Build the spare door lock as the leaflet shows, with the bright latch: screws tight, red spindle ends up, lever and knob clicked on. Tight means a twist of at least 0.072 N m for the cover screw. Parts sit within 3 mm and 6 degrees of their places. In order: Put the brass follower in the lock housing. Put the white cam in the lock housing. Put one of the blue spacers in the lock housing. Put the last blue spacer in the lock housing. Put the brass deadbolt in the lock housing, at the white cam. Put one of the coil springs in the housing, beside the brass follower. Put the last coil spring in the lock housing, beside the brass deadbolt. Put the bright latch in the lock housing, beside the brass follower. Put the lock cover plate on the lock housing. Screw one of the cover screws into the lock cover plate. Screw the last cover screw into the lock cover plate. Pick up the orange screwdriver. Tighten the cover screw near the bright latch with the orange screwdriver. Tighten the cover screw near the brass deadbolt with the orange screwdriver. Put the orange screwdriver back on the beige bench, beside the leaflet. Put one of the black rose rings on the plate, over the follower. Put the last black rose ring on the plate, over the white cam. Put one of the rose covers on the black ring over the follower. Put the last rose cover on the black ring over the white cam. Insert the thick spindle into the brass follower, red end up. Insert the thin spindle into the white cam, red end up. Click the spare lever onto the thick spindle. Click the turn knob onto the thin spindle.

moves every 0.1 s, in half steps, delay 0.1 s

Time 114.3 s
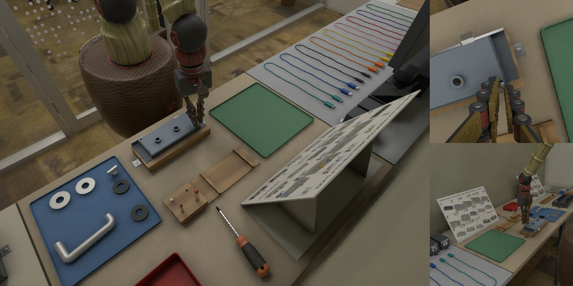C550 R484642395500600500591500541007e440492446

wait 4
R497498500
hold
hold
hold
R499504501
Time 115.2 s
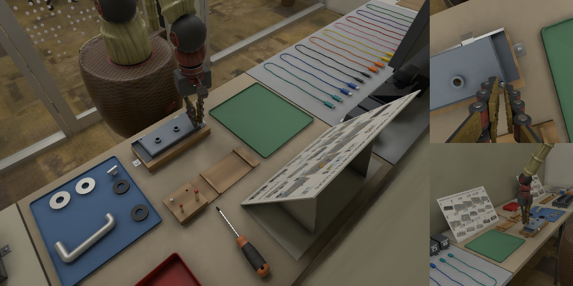C550 R484642395500600500591500541007e440492446

R499510501
R499512501
R499508499
R499504501
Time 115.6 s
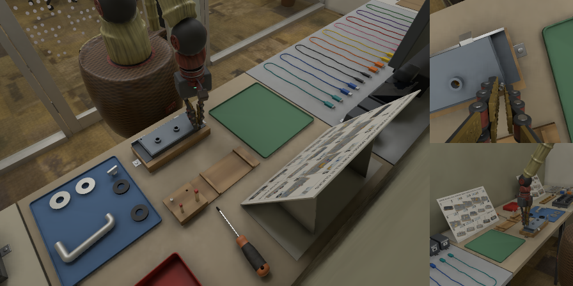C550 R484644395500600500591500541007e442493444

hold
hold
R499502501
R497500500
hold
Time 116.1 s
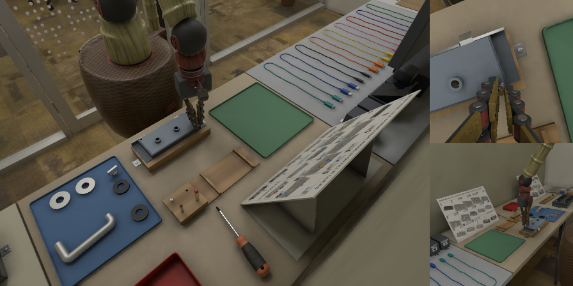C550 R484644395500600500591500541007e442493444

hold
R499500499
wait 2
R500500500
R501500501
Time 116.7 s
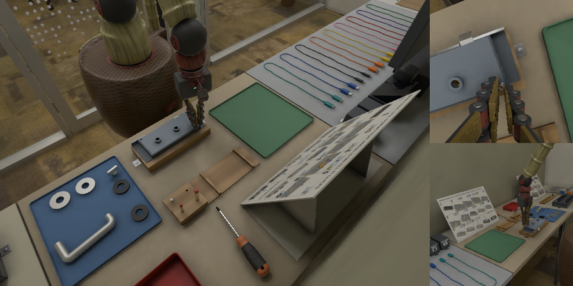C550 R484644395500600500591500541007e442493444

R500500503
hold
R497500503
hold
